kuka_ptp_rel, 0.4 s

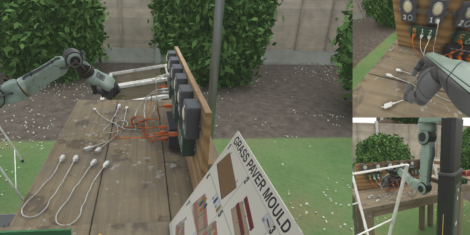R joints 11 -3 121 8 -78 39, 570 -25 108, 22 45 -86, 79 -60 -11, 15, tips 23 32 129, 23 80 130, 8 53 90, -13 48 80. Torso joints 659. Base. Camera -85 -1376 613, 58 72 -38, 79 -62 3

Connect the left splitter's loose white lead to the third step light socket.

PTP_REL {A1 1.15, A2 -2.07, A3 -5.02, A4 11.82, A5 6.45, A6 -19.09}
GRIP(15.4)
